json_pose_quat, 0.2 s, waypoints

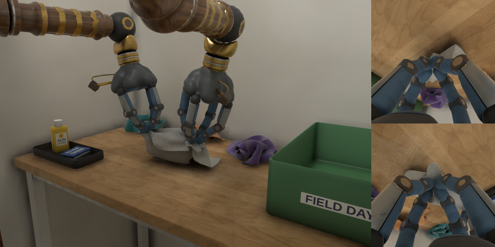R 488 -108 112, 0 26 -96, -1 96 26, 4, tips 0 -12 178, 15 2 179, 5 12 178, -15 0 179. L 487 58 113, 0 -26 -97, 0 97 -26, 4, tips 0 7 177, 5 -6 178, -1 -17 172, -18 -4 178. Base. Camera -181 -481 339, 83 50 -25, 52 -86 0
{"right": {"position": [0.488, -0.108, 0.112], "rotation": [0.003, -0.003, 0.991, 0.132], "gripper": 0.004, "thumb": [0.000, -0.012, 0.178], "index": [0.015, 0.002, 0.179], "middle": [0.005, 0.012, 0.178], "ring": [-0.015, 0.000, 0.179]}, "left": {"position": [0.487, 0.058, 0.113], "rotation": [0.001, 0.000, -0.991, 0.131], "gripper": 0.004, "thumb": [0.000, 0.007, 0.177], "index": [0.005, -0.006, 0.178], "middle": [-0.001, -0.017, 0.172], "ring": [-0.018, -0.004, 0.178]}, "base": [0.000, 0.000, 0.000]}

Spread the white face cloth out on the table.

{"right": {"position": [0.453, -0.108, 0.087], "rotation": [0.001, -0.003, 0.991, 0.135], "gripper": 0.000, "thumb": [0.000, 0.011, 0.163], "index": [-0.019, 0.000, 0.155], "middle": [0.000, -0.019, 0.155], "ring": [0.019, 0.000, 0.154]}, "left": {"position": [0.453, 0.058, 0.087], "rotation": [0.001, 0.000, -0.991, 0.137], "gripper": 0.000, "thumb": [0.000, -0.013, 0.163], "index": [-0.028, 0.000, 0.153], "middle": [0.000, -0.001, 0.161], "ring": [0.014, 0.000, 0.156]}}
